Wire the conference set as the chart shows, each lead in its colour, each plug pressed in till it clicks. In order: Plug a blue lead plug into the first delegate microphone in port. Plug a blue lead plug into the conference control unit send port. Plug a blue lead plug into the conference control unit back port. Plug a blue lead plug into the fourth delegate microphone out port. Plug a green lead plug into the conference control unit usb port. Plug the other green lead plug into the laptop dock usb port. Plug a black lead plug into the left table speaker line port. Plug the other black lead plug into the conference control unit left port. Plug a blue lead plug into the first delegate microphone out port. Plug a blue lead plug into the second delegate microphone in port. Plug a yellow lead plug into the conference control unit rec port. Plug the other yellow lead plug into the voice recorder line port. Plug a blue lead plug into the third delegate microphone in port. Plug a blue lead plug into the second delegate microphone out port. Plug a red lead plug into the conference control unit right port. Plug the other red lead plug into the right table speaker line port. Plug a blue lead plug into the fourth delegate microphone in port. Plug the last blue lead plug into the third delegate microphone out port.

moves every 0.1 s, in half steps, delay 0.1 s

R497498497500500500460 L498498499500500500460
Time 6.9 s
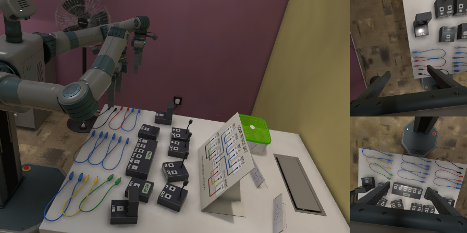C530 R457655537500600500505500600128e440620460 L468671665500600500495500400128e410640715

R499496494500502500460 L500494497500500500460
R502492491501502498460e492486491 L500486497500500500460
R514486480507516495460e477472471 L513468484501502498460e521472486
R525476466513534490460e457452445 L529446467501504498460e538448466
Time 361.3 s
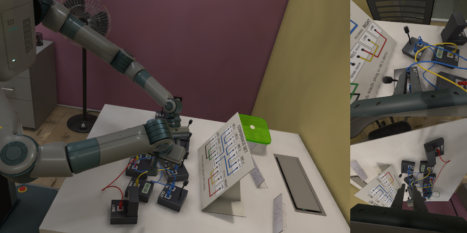C530 R519667453521581554407500536024e424626393 L533717511518583446405500468011e455635595

hold
hold
L496502505498500499500
L495508506
L493512505
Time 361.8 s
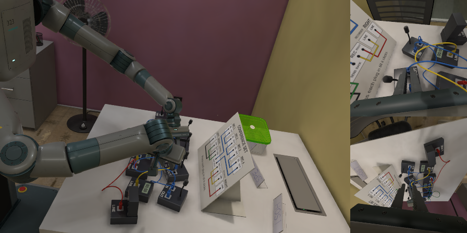C530 R519667453521581554407500536024e424626393 L533717511518582446405500468011e455635596

L496510502
L497510500
L499510502
L497510500
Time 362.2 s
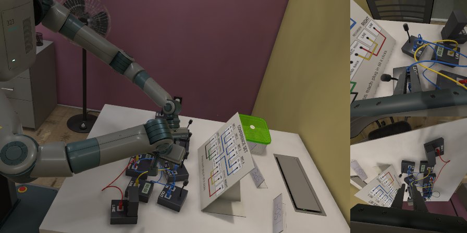C530 R519667453521581554407500536024e424626393 L533719512518582446405500468011e454636595

L497508500
L496508502501498498500
hold
hold
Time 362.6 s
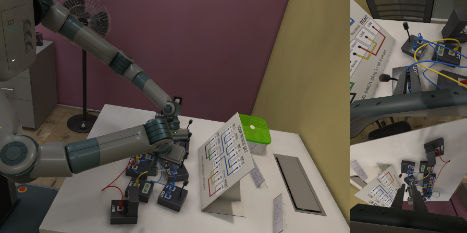C530 R519667452521581554407500536024e424626393 L533721511518582446405500468011e454637594

hold
L497500503
hold
L497502503
L497506503
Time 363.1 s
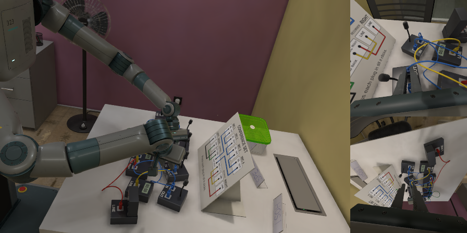C530 R519667452521581554407500536024e424626393 L533721511519582446405501468011e453637594

L497508503
hold
hold
hold
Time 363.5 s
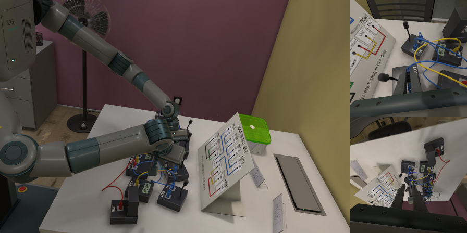C530 R519667452521581554407500536024e424626393 L533722511519582446405501468011e453638594

L497508503
L497512503
hold
hold
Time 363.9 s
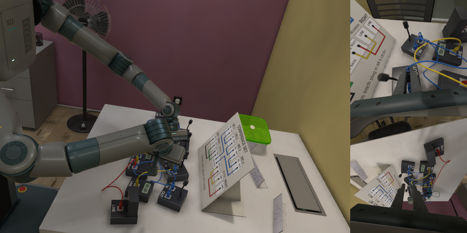C530 R519667453521581554407500536024e424626393 L533722511519582446405501468011e453638593

hold
hold
hold
hold
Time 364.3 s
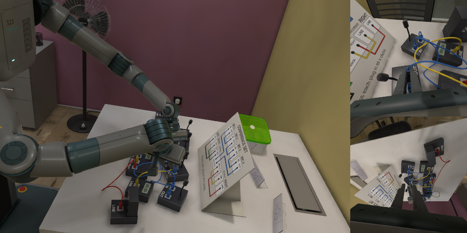C530 R519667453521581554407500536024e424626393 L533723511519582446405501468011e453638593

L497506503
L497508503
L497510503
L497514503
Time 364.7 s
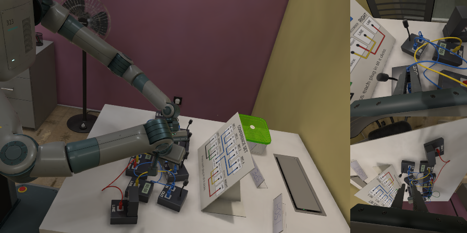C530 R519667453521581554407500536024e424626393 L533723511519582446405501468011e453638593

hold
L497514503
hold
hold
L497506503
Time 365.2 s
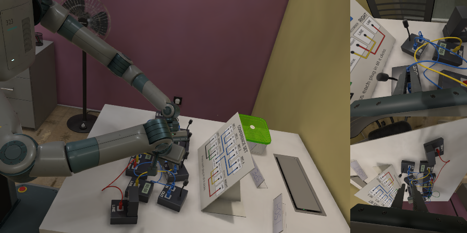C530 R519667453521581554407500536024e424626393 L533723511519582445405500468011e453638592

L497500503502500501515
R499498502 L497498503502500501513
hold
hold
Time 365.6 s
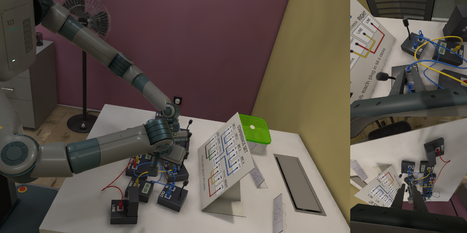C530 R519667453520581554407500536024e424626393 L533724512518582446405500468024e453638592

hold
L495486506
L493474515
L489446532
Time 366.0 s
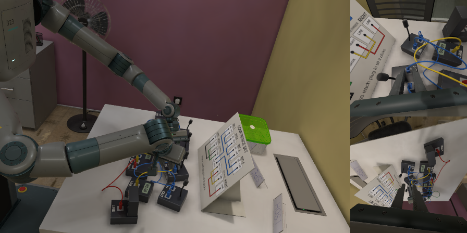C530 R519667452521581554407500536024e424626393 L532722512519582446405500468024e453638593

L482420547e504462581
L478394562e503448601
L473380568e499440605
L472374570
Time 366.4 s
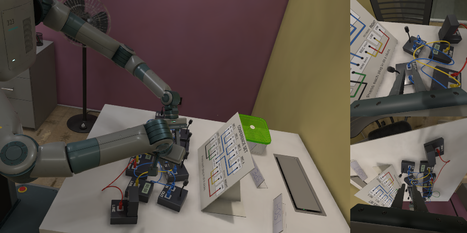C530 R519667453520581555407500536024e424626393 L530708520519582446406501467024e453632607

L472372570
L472372570
L473370568
L474378564e486440568
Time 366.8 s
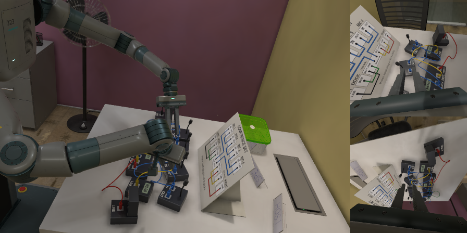C530 R519667453520581554407500536024e424626393 L525686533520582446406501467024e451621626

L477390556e487442557
L482420542
L487450526
L493476512
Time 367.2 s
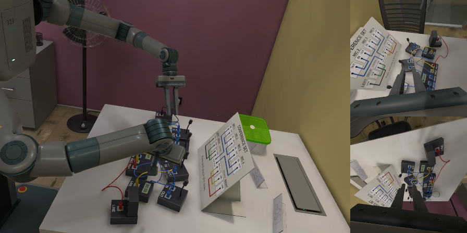C530 R519667453521581554407500536024e424626393 L522668542519582446406501467024e448611638

hold
hold
hold
hold
